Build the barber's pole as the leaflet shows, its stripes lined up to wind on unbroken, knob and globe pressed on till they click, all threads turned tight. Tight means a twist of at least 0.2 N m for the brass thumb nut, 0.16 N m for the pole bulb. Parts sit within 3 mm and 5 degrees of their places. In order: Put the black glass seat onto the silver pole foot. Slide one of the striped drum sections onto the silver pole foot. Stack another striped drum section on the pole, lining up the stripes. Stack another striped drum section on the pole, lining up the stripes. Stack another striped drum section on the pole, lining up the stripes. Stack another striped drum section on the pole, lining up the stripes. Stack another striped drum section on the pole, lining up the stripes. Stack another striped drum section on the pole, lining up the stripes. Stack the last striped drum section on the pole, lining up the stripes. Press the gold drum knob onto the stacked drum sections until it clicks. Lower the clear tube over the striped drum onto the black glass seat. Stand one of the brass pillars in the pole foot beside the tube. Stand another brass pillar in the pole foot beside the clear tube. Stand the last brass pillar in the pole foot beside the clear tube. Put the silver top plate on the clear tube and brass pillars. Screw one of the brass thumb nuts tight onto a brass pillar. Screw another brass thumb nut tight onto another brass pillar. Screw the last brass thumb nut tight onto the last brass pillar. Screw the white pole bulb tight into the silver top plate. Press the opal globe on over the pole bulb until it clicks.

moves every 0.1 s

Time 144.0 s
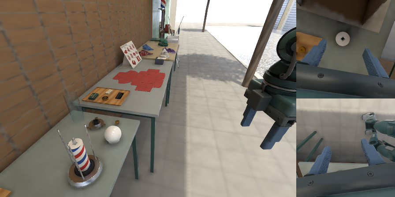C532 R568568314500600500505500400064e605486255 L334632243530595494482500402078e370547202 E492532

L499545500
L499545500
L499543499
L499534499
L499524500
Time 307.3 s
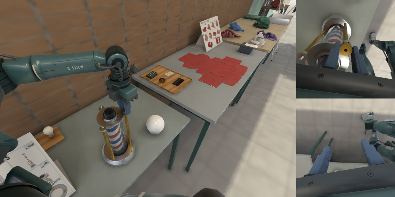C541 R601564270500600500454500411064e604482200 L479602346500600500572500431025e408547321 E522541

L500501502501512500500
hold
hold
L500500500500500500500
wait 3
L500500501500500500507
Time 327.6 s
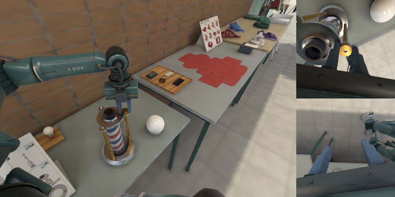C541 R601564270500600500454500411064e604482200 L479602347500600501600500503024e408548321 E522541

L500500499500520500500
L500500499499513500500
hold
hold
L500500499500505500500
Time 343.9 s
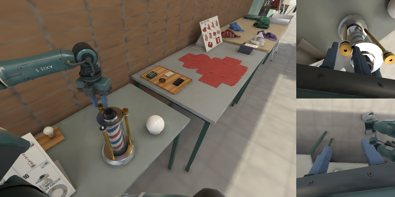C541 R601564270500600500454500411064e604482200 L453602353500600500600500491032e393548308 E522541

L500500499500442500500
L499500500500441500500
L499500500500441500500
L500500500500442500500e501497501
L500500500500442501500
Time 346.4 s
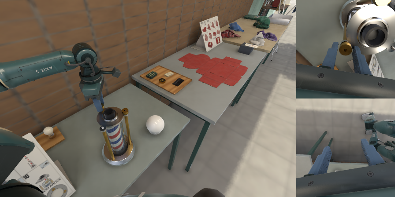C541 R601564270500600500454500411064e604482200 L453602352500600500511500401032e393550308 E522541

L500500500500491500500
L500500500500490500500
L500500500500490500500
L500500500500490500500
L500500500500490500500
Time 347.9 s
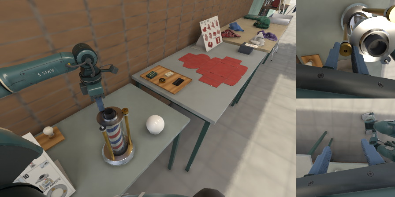C541 R601564270500600500454500411064e604482200 L453602352500600501538500408025e393554308 E522541

L500501500500551500500
L500501500500559500500
L500501500500561500500
L500501500500560500500
L500501500500560500500
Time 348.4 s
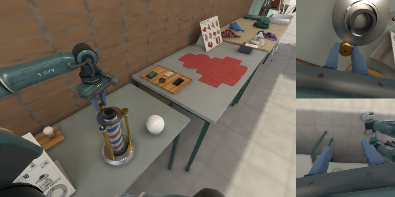C541 R601564270500600500454500411064e604482200 L453602352500600500441500419025e393554308 E522541

L500501500500560500500
L500501500500561500500
L500501500500561500500
L500501500500560500500
L500501500500561500500
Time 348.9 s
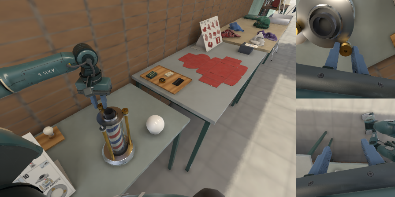C541 R601564270500600500454500411064e604482200 L453602352500600500401499516025e393554308 E522541

L500501500500560500500
L500501500499561499500
L500501500499560499500
L500501500500561500500
L500501500500560500500
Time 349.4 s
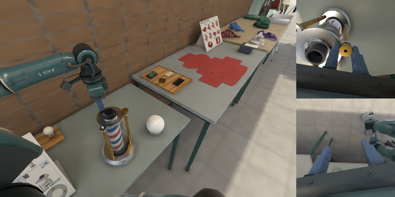C541 R601564270500600500454500411064e604482200 L453602352500600500470500595025e393554308 E522541

L500501500500560500500
L500501500500560499500e500497500
L500501500500561499500
L500501500500561500500
L500501500500561500500
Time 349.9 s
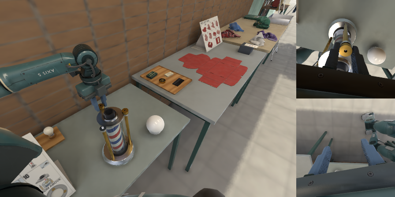C541 R601564270500600500454500411064e604482200 L453603353500600500571500570025e393554308 E522541

L500501500500560500500
L500501500500560500500
L500501500499561500500
L500501500499561500500
L500501500500552500500e499496500
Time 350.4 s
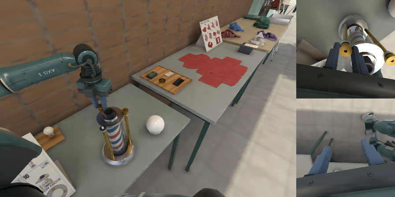C541 R601564270500600500454500411064e604482200 L453603353500600500595500469025e393554308 E522541

L500501500500529500500
hold
hold
L500501500500500500506
hold
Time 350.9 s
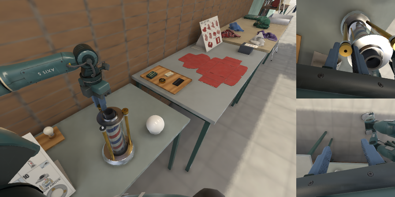C541 R601564270500600500454500411064e604482200 L453603352499600500584501445030e393552308 E522541

L500500500500498499500
L501497500500480500500
L501495501500456500500
L501496501500443500500
L500498500500440500500
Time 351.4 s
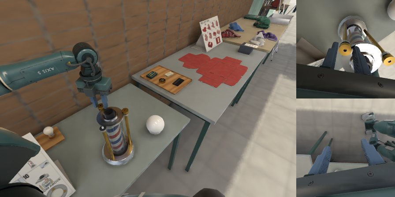C541 R601564270500600500454500411064e604482200 L454601353500600500600500494031e393553308 E522541

L500500500500440501500
L500500500500439501500
L500500500500439500500
L500500500500439500500
L500500500500440500500
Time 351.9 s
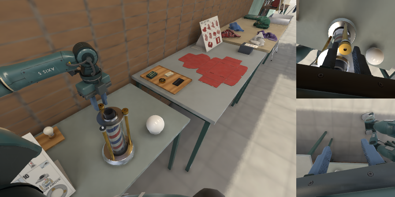C541 R601564270500600500454500411064e604482200 L454601353500600500550500586031e394554308 E522541

L500500500500440500500
L500500500500440500500e500498500
L500500500500440501500
L500500500500440501500
L500500500500439500500
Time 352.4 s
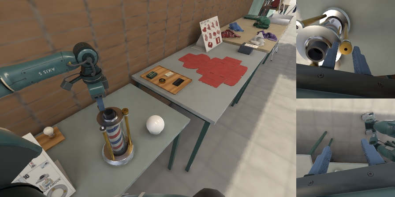C541 R601564270500600500454500411064e604482200 L454602353500600500446500584031e394554308 E522541

L500500500500440500500
L500500500500439501500
L500500500500439501500
L500500500500439500500
L500500500500440500500
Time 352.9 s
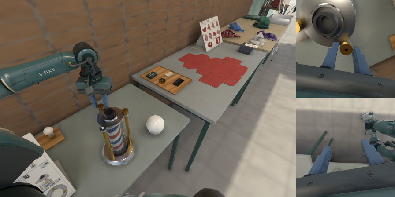C541 R601564270500600500454500411064e604482200 L454602353500600500400500490031e394555308 E522541

L500500500500439501500e499498500
L500500500500439501500
L500500500500440501500
L500500500500440500500
L500500500500440500500
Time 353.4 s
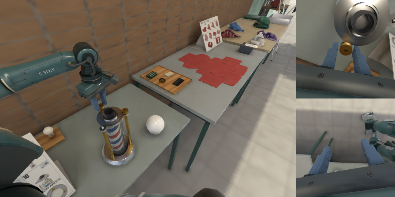C541 R601564270500600500454500411064e604482200 L454601353500600500464500407031e394555308 E522541

L500500500500440500500
L500500500500441501500
L500502500500459501500
L500504500500483500491
hold
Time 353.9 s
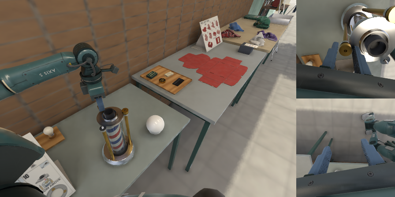C541 R601564270500600500454500411064e604482200 L454602353500600500542500409028e394556308 E522541

L500501500500500500500
hold
L500501500500502500500
L500501500500520500500
L500501500500543500500
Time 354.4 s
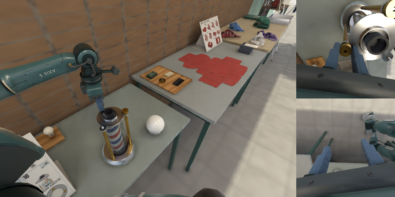C541 R601564270500600500454500411064e604482200 L454602353500600500524500403025e394556308 E522541

L500501500500556500500
L499501500500560500500
L499501501500561500500
L500501501500560500500e499496500
L500501501500560499500
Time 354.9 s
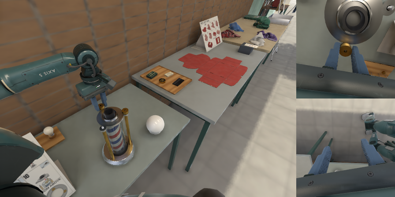C541 R601564270500600500454500411064e604482201 L454602352500600500425500434025e394555308 E522541

L500501501500560499500
L500501502500560500500
L500501502500561500500
L500501502500561499500
L501501501500561499500
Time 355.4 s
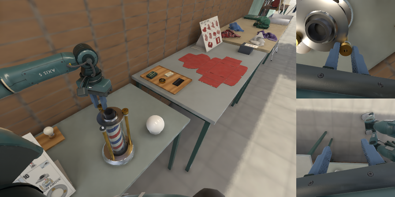C541 R601564270500600500454500411064e604482200 L453602353500600500407500537025e394554308 E522541

L501501501501560499500
L501501501501561499500
L501501501500560500500
L500501501500561500500
L501501501500560499500
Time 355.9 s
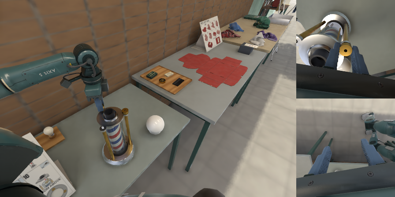C541 R601564270500600500454500411064e604482201 L453603353499600500491500600025e394554308 E522541

L501501501500560499500e499495500
L501501501500561499500
L500501501500561499500
L500501501500561499500
L501501501500560499500
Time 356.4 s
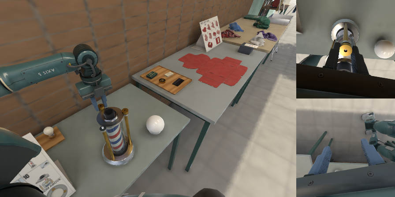C541 R601564270500600500454500411064e604482201 L453603353500600500585500553025e393553308 E522541

L501501501500560500500
L501501501500560500500
L501501501500560499500
L501501501500560499500
L501501501500541499500
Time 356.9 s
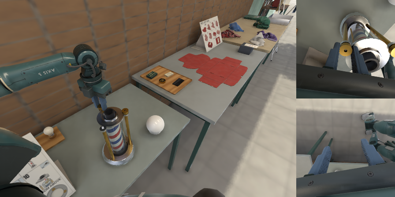C541 R601564270500600500454500411064e604482201 L453603353499600500587500451025e393553308 E522541

L501501501500517500500
hold
hold
L500500500500500500500
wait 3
L500500500500500500507
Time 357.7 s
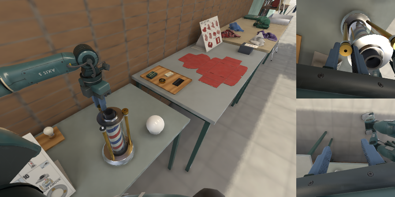C541 R601564270500600500454500411064e604482200 L453603352499600500583501445025e393553308 E522541

hold
hold
hold
L500500500500499500500
L500499501500484500500
L501497501500461500500
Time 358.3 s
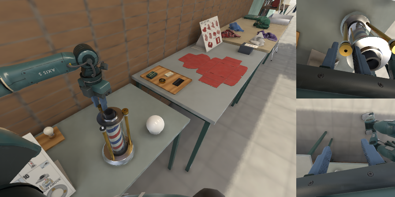C541 R601564270500600500454500411064e604482200 L453602353499600500591501459032e393553308 E522541

L501496500501445500500
L500498500501440500500
L499500500500440500500
L500500500500440500500
L500500500500440500500
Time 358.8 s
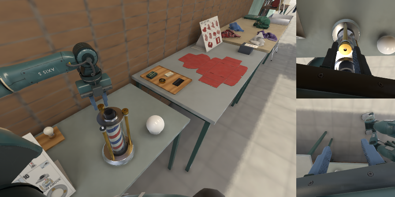C541 R601564270500600500454500411064e604482200 L454602353500600500579500562032e393554308 E522541

L500500500500440500500
L500500500500440500500
L500500500500440500500
L500500500500439500500
L500500500500439500500e500499500
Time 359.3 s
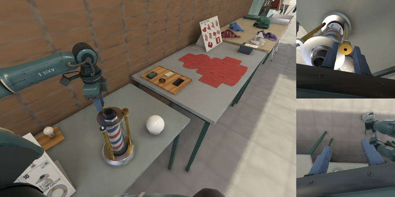C541 R601564270500600500454500411064e604482200 L453602353500600500481500598032e393555308 E522541

L500500500500440501500
L500500500500439501500
L500501500500440500500
L500500500500440500500
L500500500500440500500
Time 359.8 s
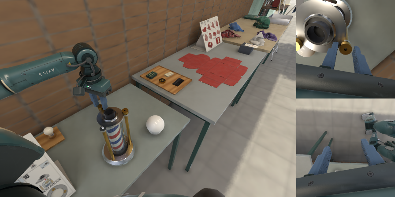C541 R601565270500600500454500411064e604482200 L453602353500600500404500527032e394555308 E522541

L501500500500439501500
L500500500500439501500e500497501
L500500500500439500500
L500500500500439500500
L500500500500440500500
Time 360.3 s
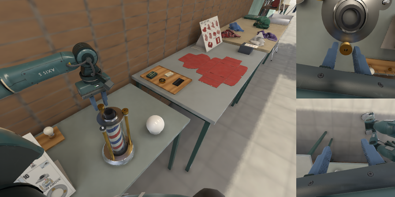C541 R601564270500600500454500411064e604482200 L454602353500600500433500426032e394555308 E522541

L500500500500439501500
L500500500500440501500
L500500500500440500500
L500500500500440500500
L500501500500455500500
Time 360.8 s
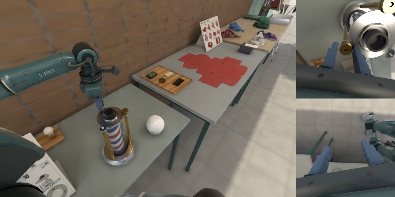C541 R601564270500600500454500411064e604482200 L453602353500600500533500406032e394556308 E522541

L500503500500479500491
L500503500500495500500
hold
L500502500
hold
L500502500500516500500
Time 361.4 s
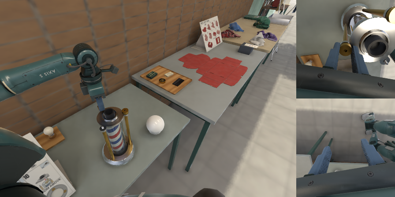C541 R601564270500600500454500411064e604482201 L454602353500600500541500409025e394556308 E522541

L500502500500539500500
L500502500500555500500
L500502500500561500500
L500502501500562500500
L500502501500562500500
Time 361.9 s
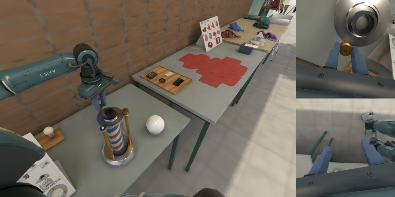C541 R601564270500600500454500411064e604482201 L454602353500600500445500416025e394556308 E522541

L500502501500561500500
L500502501500561500500
L500502501500562500500
L500502502500562499500e499496500
L500502502500562499500
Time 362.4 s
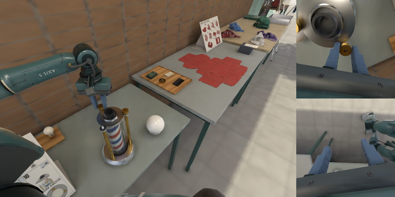C541 R601564270500600500454500411064e604482201 L453602352500600500401500510025e394555308 E522541

L501502502500561499500
L501502502500562500500
L501502502500562499500
L501502501500551499500
L501502501501536499500
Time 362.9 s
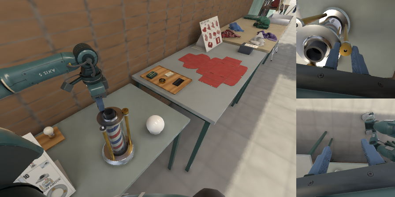C541 R601564270500600500454500411064e604482201 L453602352499600500455500589025e394555308 E522541

L501502501501525499500
L502502501500521499500
L502502501500521500500
L502502501500522500500
L502502501500532499500
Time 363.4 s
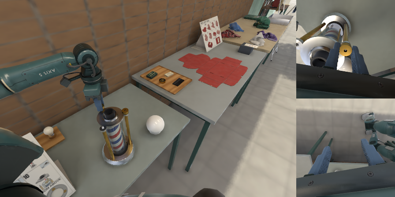C541 R601564270500600500454500411064e604482201 L453602353499600500493500600025e394555308 E522541

L501502501500547499500
L501502501500558499500
L501502500500561499500e500497500
L502502500500561499500
L501502500500562499500
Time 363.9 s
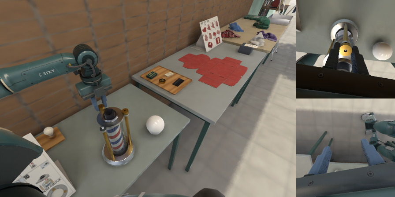C541 R601565270500600500454500411064e604482201 L453603353500600500581500558025e393554308 E522541

L501502500500562500500
L501502500500562500500
L501502500500561500500
L501502500499561499500
L501502500499547499500
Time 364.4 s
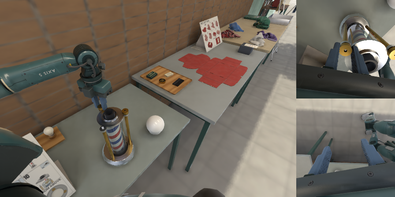C541 R601565270500600500454500411064e604482201 L453603353500600500589500455025e393554308 E522541

L500502500500523500500
hold
hold
L500500500500500500500
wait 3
L500500500500500500507
hold
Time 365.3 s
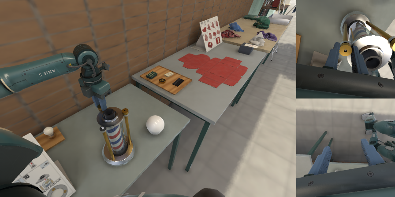C541 R601565270500600500454500411064e604482201 L453603353500600500584500446026e393554308 E522541

hold
hold
L500500500500498500500
L500499500500480500500
L500498500500457500500
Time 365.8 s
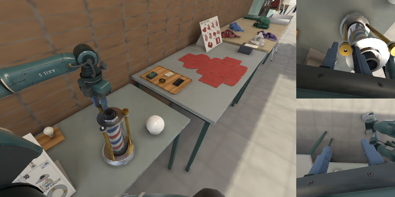C541 R601565270500600500454500411064e604482201 L453603353500600500593500464032e393554308 E522541

L500499500500444500500
L500500500500441500500
L500500500500441500500
L500500500500440500500
L500500500500440500500
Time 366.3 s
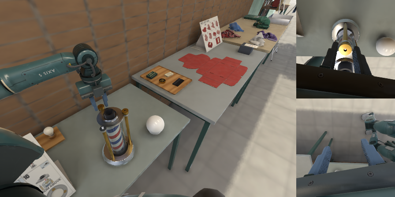C541 R601565270500600500454500411064e604482201 L453602353500600500576500565032e393555308 E522541

L500500500500441500500
L500500500500441500500
L500500500500441501500
L500500500500441501500
L501500500500441500500
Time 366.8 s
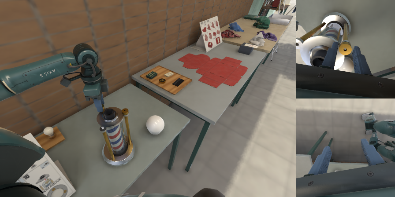C541 R601565270500600500454500411064e604482201 L453602353499600500478500598032e394556308 E522541

L500500500500441500500e500499500
L500500500500441500500
L500500500500440500500
L500500500500441500500
L500500500500442501500
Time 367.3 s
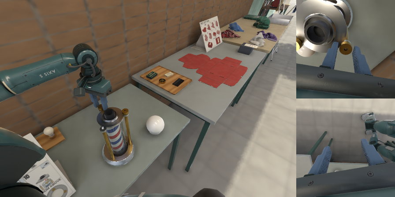C541 R601565270500600500454500411064e604482201 L453603353500600500404500527032e394556308 E522541

L500501500500443501500
L500502500500462500500
L500503500500485500490
hold
L500502500
